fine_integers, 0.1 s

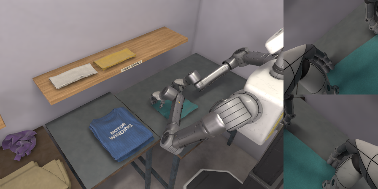R 643 -122 39, 1 0 -100, 100 5 1, 41, tips 14 22 134, 25 79 135, 7 80 135, -11 80 131. L 645 62 36, 3 -1 -100, -100 9 -3, 42, tips 14 -22 134, 25 -80 135, 6 -80 135, -11 -80 131. Base. Camera -128 865 1139, 57 -48 -67, -64 -77 0
64317,-12188,3877,21613,22781,124,4145,1384,2176,13407,2488,7907,13489,673,7975,13508,-1112,8048,13124,64480,6212,3598,-21064,23018,-420,4151,1388,-2202,13407,2473,-7961,13517,645,-7985,13528,-1118,-8039,13149,0,0,0

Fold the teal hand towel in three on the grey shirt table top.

65666,-12257,3388,21669,22736,53,4138,1401,2195,13411,2485,7901,13486,667,7911,13503,-1108,8000,13120,66029,5793,3402,-21139,23093,-220,4149,1414,-2177,13410,2470,-7967,13514,642,-7902,13525,-1118,-7967,13143,1,-19,-1
